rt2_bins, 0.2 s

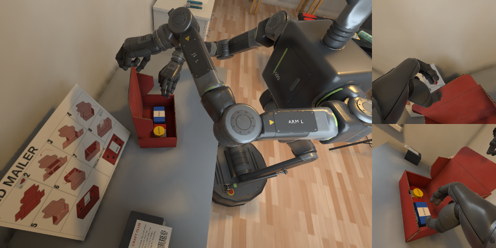R 478 -146 878, 16 33 -93, 56 75 36, 35, tips 16 24 123, 23 73 125, 6 74 124, -10 40 64, -21 39 58. L 614 -83 1080, 31 -1 -95, -95 6 -31, 25, tips 15 -27 124, 24 -67 126, 6 -67 125, -10 -40 66, -22 -39 59. Base. Camera 555 431 1503, -17 -54 -83, -98 15 10

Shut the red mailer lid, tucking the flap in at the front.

0 130 113 125 141 116 148 133 128 128 128 128 128 128 128 128 128 128 128 128 128 128 128 128 128 128 128 128 128 188 128 128 128 128 128 128 128 128 128 128 128 128 128 128 128 128 128 128
